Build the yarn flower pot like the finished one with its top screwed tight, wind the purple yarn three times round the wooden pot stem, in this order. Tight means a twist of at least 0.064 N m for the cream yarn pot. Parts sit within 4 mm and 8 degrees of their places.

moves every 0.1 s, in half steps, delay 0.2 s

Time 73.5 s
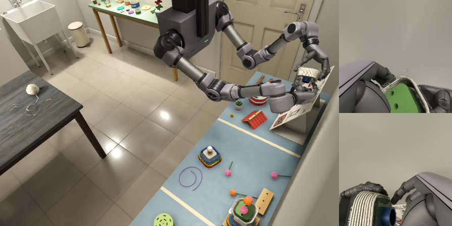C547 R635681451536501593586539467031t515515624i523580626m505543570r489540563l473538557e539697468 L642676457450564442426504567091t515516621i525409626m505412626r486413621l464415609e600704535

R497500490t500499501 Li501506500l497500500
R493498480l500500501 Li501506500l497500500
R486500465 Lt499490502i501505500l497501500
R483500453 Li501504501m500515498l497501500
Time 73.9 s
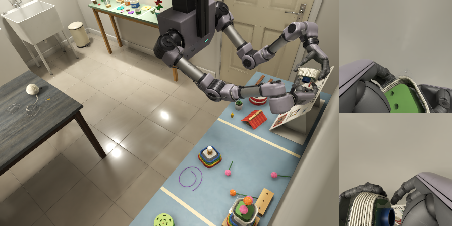C547 R635681449536501593586539467032t515514625i523579626m505543574r489540566l473537559e538697467 L642676457450564442426503567090t515516621i524410626m505412626r486413621l464415609e600704535

R483500455 Li501504501l497501500
R488498469 Li501505501l496501500
R495500486 Li501506501r500503501l496501500
Li501506501l496501500
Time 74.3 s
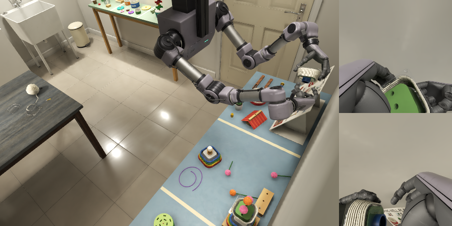C547 R632681441536501593586539467032t515514625i523579626m505543574r489540566l473537559e536694461 L642676457450564441426504567091t515516621i525409626m505412626r486413621l464415609e600704535

R500500500 Li502506500l496500500
Li502506500m500516498r500502500l496500500
R499502502498500499500 Li502506500l495500500
R492506497496500499500 Li502504501m500515498l495501500
R483514493490502500500 Li502504501l495501500
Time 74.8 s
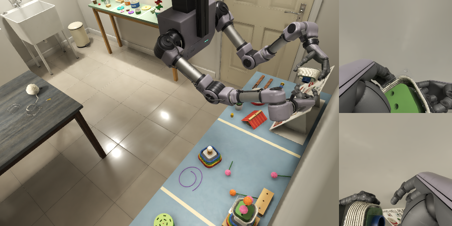C547 R631681440536501593586538466032t515514625i523579626m505543574r489540566l473537559e535694460 L642676457450564442426504567090t515516621i524410626m505412626r486413622l464415609e600704535

R466524485479504502500 Li502504501l495501500
R451536479469506502500 Li502506501r500502500l495501500
R442542474462508501500 Li502506501l495501500
R439544475460508503500 Li502506500l494501500
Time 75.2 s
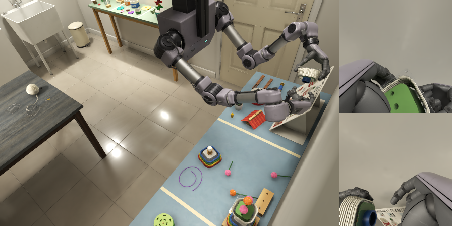C547 R625686437538514591585534459032t515514625i523579626m505543574r489540566l473537559e532699461 L642676457450564442426504567091t515516621i525409626m505412626r486413622l464415609e600704535

R437542478460506503500 Li502506500l494501500
R435542480460506503500 Li502506500l494501500
R435542480460506503500 Li502504501l494501500
R435542480460506503500 Li502504501l494501500
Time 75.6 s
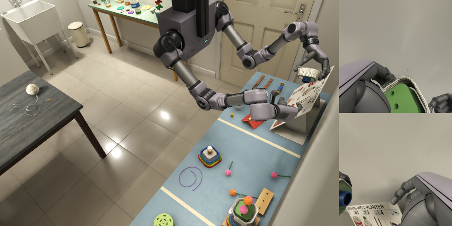C547 R612696432543540581581522446032t515514625i523579626m505543574r489540566l473537559e524709463 L642676457450564442426503567090t515516621i524410626m505412626r486413622l464415609e600704535

R436540482462506504500 Li502504501l494501500
R431542482460508503500 Li502506501l494501500
R433540483462508504500 Li502506501l493501500
R433540486462508504500 Li502506500l493501500
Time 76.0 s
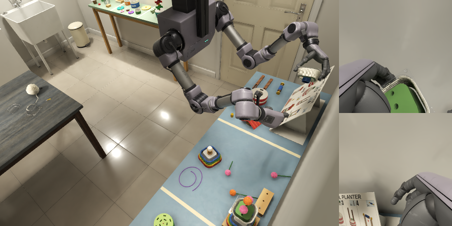C547 R599706428545562564578508438032t515514625i523579626m505543574r489540566l473537559e514718467 L642676457450564442426504567091t515516621i525409626m505412626r486413622l464415609e600704535

R433538486461508506500 Li502506500l493501500
R432538487461506506500 Li502505500l493501500
R431536486461506506500 Li502504501l493501500
R431536489461508506500 Li502504501l493501500
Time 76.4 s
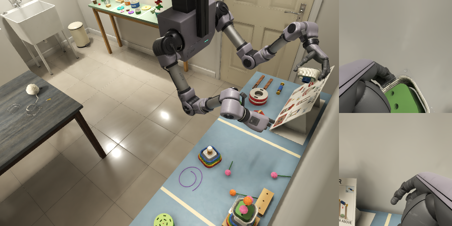C547 R585714424546578542574493433032t515514625i523579626m505543574r489540566l473537559e504726473 L642676457450564442426503567090t515516621i524410626m505412626r486413622l464415609e600704535

R432534492462508507500 Li502504501l494501500
R430532493461508509500 Li502505501l494501500
R430530493461506509500 Li502506501l494501500
R429530495461508509500 Li502506500l494501500
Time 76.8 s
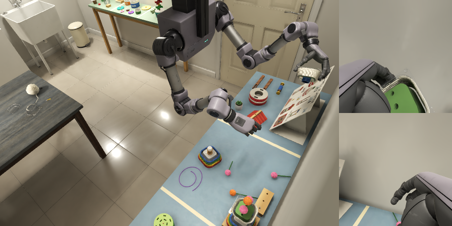C547 R571721421543589516571478433032t515514625i523579626m505543574r489540566l473537559e491732481 L642676457450564442426503567091t515516621i525408626m505412626r486413622l464414608e600704535

R430528498461508509500 Li502506500l494501500
R428526499461508509500 Li502505500l494501500
R426522503460506510500 Lt498490502i502504501l494502500
R425520507462506511500 Li502504501l494502500
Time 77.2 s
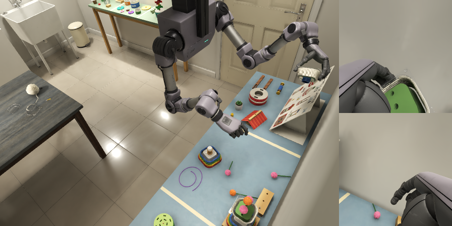C547 R556727420538592489569464437032t515514625i523579626m505543574r489540566l473537559e477736491 L642676457450564442426503567090t515516621i524410626m505412626r486413622l464414608e600704535

R429514512464506511500 Li502504501l494501500
R432510514466506512500 Li502505501m500514498l494501500
R449506512474504508500 Li502506500l494501500
R468504506484504505500 Li502506500l494501500
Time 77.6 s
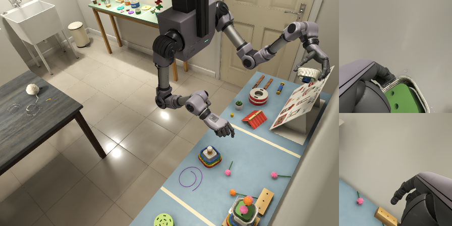C547 R540730421529589464570455445032t515514625i523579626m505543574r489540566l473537559e462736504 L642676457450564442426503567091t515516621i525408626m505411626r486413622l464415608e600704535

R483502503 Li502506501m500515498l494501500
R494500501497500500500 Li502504501l494501500
Li502504501l494501500
Li502506501l494501500
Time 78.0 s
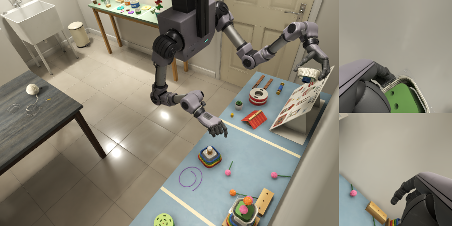C547 R536730422526586457570452447032t515514625i523579626m505543574r489540566l473537559e456735509 L642676457450564442426504567091t515516621i525408626m505411626r486412622l464415608e600704535

Li502506501l494501500 B499499500
Li502506500l494501500 B498495498
Li502506500l494501500 B495489494
Li502506500l494501500 B491480488
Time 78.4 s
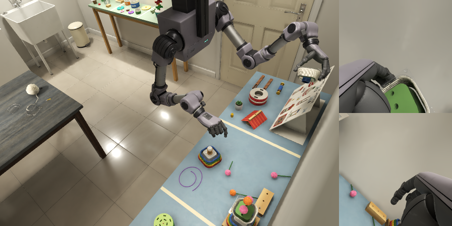C547 R535730422526586457570452447032t515514625i523579626m505543574r489540566l473537559e456735508 L641675457450564442426504567091t515516621i525409626m505411626r486412622l464415608e599704535

R497500498 Li502504501l494501500 B487471483
Li502504501l494501500 B483462479
Li502504501l494501500 B480456476
Li502505501l494501501 B476449472
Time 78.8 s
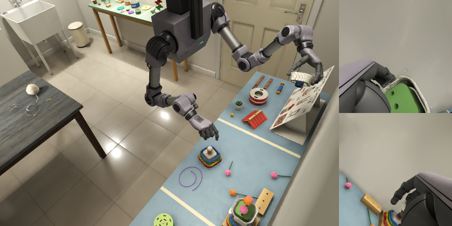C547 R519730416524586455568452445032t515514625i523579626m505543574r489540566l473537559e443735506 L626676447447564444429503571091t515516621i525409626m505411626r486412622l464414608e587704527

Li502506501r500502500l494501501 B474445469
Li502506500l494502500 B471440465
Li502506500l494502500 B469436463
Li502505500l494502500 B468434462
